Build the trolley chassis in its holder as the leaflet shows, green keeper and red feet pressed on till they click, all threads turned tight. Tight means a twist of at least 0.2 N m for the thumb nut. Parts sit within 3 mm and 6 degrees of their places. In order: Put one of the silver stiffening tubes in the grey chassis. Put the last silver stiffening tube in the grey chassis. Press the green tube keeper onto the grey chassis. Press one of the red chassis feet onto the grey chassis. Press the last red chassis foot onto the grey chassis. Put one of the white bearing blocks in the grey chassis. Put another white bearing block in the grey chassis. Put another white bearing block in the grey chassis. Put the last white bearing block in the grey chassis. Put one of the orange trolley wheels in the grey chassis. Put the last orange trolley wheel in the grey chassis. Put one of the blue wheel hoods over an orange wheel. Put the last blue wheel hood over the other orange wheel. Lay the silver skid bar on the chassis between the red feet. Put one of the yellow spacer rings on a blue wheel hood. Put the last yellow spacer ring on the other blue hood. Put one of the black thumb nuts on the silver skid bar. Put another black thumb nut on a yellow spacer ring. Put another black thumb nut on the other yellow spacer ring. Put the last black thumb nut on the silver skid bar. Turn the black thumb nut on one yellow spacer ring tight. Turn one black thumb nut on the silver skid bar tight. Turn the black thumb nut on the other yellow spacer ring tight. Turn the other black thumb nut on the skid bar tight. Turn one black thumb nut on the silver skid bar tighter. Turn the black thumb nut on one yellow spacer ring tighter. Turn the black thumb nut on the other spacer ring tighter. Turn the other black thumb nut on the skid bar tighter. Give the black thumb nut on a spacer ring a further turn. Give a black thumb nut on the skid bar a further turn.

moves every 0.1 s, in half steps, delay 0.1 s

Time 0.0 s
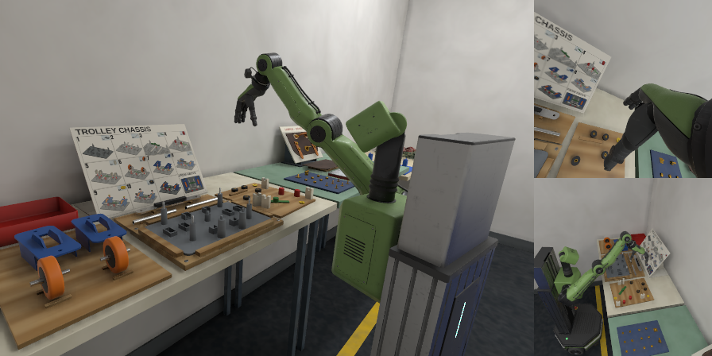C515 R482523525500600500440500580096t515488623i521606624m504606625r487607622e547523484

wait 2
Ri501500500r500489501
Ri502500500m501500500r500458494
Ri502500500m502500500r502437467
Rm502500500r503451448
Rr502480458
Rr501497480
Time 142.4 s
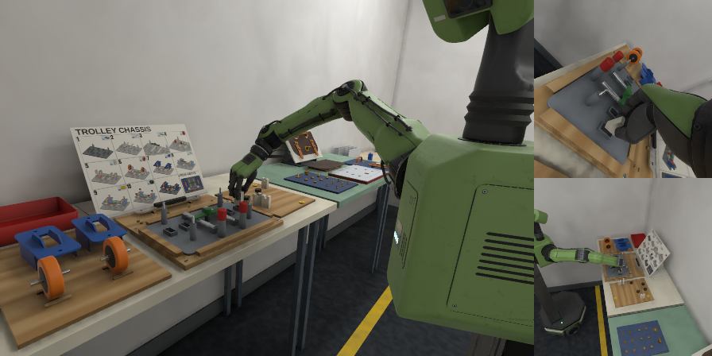C515 R482580480477596514439497421009t515534624i523558625m507558625r489543556e560500463

hold
R500498500502500500500
hold
hold
hold
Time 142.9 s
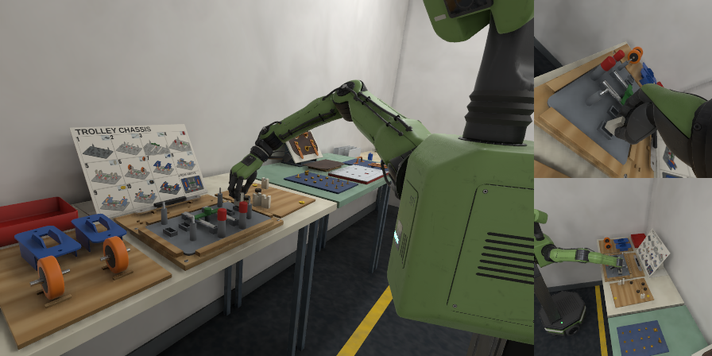C515 R481580480476596515439497421009t515534624i523558625m507558625r489543556e560500463

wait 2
R502502500
R502504500500502500500
R502508500
R500508500
R500508498502500499500
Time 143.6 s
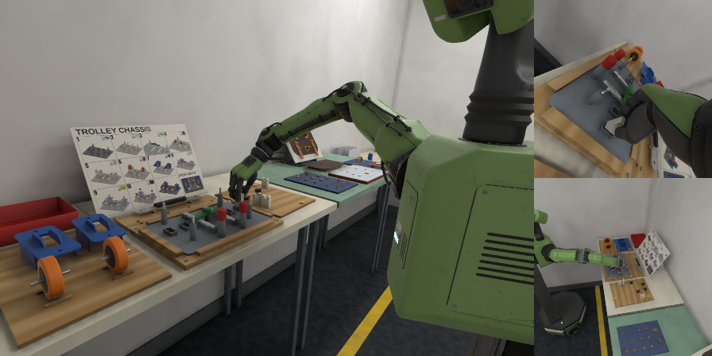C515 R482581480476596515438497422009t515534624i523558625m507558625r489543556e560500463

R500508498
hold
hold
R500500500
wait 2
R500508500502502500500
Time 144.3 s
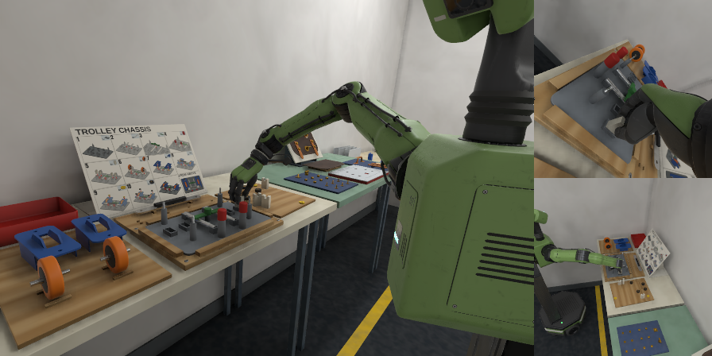C515 R482582480477596516438498422009t515534624i523558625m507558625r489543556e560500463

R500514500
R502510500502500500500
hold
hold
Ri499492497
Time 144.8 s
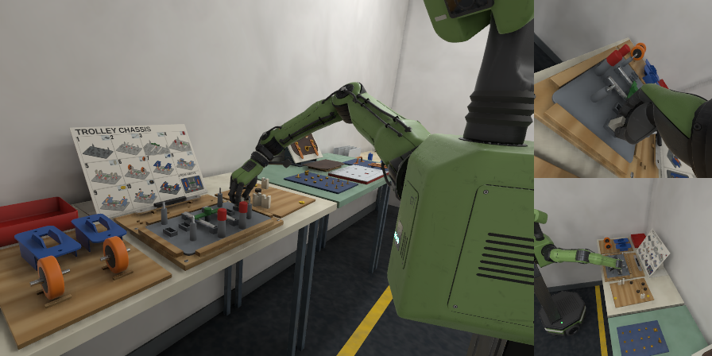C515 R482584480477596517438499422010t515533624i523559626m506558626r489543556e560501463

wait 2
Rt500508498i499496499m499496499
Rt499500500i499500500m500499500
Rt500499500i500501500m500501500
Rt500497500i500503500m500503500
R500502500t500497500i500504500m500504500
Rt500494500i500507500m500507500r500499502
Rt500496500i500505500r500499505
Rr500499505
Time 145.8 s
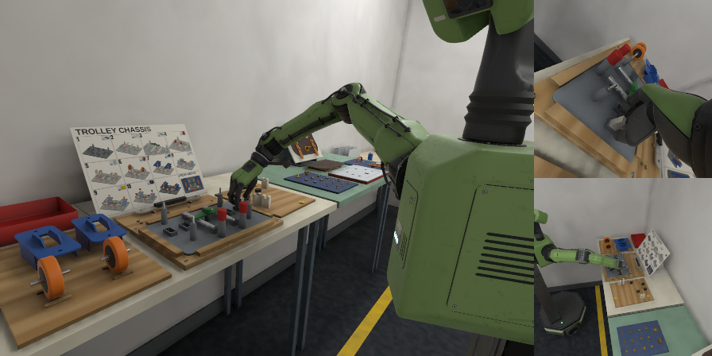C515 R482584481477596517438499422023t515527624i523566625m506566626r489542558e560501463

Rr501499506
Rr501499505
R500482500498498501500
R500452500494492500500r500499502
R508428508490488498500
